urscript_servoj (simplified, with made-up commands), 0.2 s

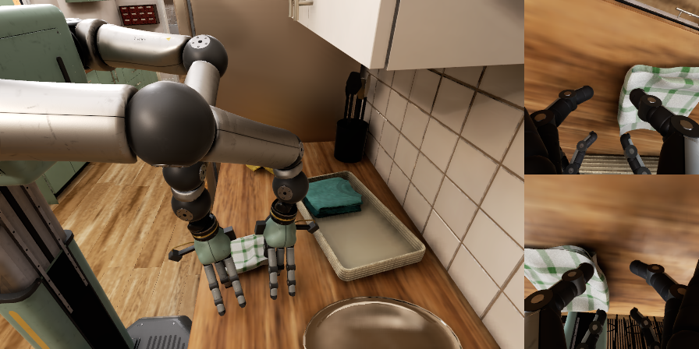R joints 87 2 -125 65 -64 22 -128, 535 -56 950, -21 -3 -98, 21 -98 -1, 39, tips 0 -29 145, 23 98 133, 0 28 146, -23 102 129. L joints 87 -11 -120 91 -65 -13 114, 427 -82 952, 19 4 -98, -21 98 0, 39, tips 0 29 145, 23 -103 129, 0 -28 146, -23 -100 131. Torso joints 917. Base. Camera 524 -529 1524, 0 84 -55, 100 -3 -4
right: servoj([1.5266, 0.0415, -2.1735, 1.1272, -1.1145, 0.3788, -2.2294])
right: rq_move(176)
right: set_thumb([0.000, -0.029, 0.145])
right: set_index([0.023, 0.098, 0.133])
right: set_middle([0.000, 0.028, 0.146])
right: set_ring([-0.023, 0.102, 0.129])
left: servoj([1.5259, -0.1866, -2.0996, 1.5860, -1.1338, -0.2320, 1.9922])
left: rq_move(175)
left: set_thumb([0.000, 0.029, 0.145])
left: set_index([0.023, -0.103, 0.129])
left: set_middle([0.000, -0.028, 0.146])
left: set_ring([-0.023, -0.100, 0.131])
set_torso([0.917])
set_base([0.000, 0.000, 0.0000])

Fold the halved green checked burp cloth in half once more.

right: servoj([1.5445, 0.0512, -2.1655, 1.1477, -1.1255, 0.3823, -2.2245])
right: rq_move(175)
right: set_thumb([0.000, -0.030, 0.145])
right: set_index([0.023, 0.102, 0.129])
right: set_middle([0.000, 0.028, 0.147])
right: set_ring([-0.023, 0.102, 0.130])
left: servoj([1.5413, -0.1823, -2.0835, 1.6023, -1.1490, -0.2241, 2.0013])
left: set_thumb([0.000, 0.030, 0.145])
left: set_middle([0.000, -0.028, 0.147])
left: set_ring([-0.023, -0.103, 0.129])
set_base([0.000, 0.000, -0.0002])
